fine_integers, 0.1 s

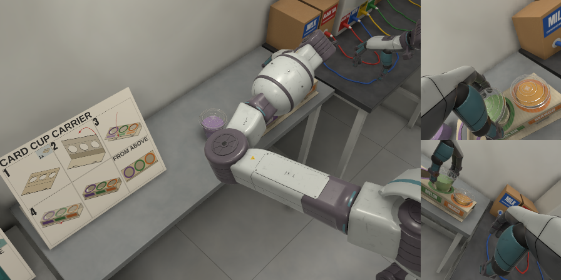R 638 -359 970, 9 1 -100, 98 16 9, 75, tips 21 10 153, 30 106 155, 6 105 155. L 769 -62 965, 0 1 -100, -99 -14 0, 83, tips 22 -4 154, 30 -109 155, 6 -104 155. Base. Camera -16 805 1982, 53 -38 -76, -58 -82 0
63847,-35912,96986,19976,23464,1060,7491,2087,1028,15349,2999,10585,15455,577,10532,15485,76881,-6210,96533,-23625,20616,45,8257,2151,-365,15363,3014,-10907,15485,561,-10418,15458,0,0,0

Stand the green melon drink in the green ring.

63841,-35912,97000,19975,23464,1060,7479,2093,1037,15351,2997,10605,15455,581,10470,15471,76791,-6170,94341,-23635,20620,2,6777,2149,-1399,15425,3000,-10328,15511,576,-9991,15371,10,0,-3
